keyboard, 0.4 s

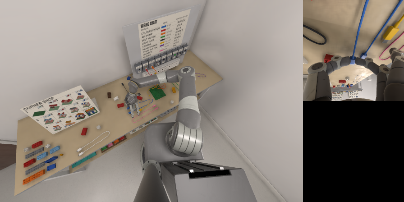R -216 898 404, -29 90 -34, 66 -7 -75, 10, tips 0 -20 157, 30 108 169, 0 14 159, -30 99 175. Base. Head -4 62. Camera 928, 0 88 47, 100 0 0

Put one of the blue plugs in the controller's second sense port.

> r17 x10 thumb 0 -6 3 index 0 -10 5 middle 0 9 6 ring 0 -2 1
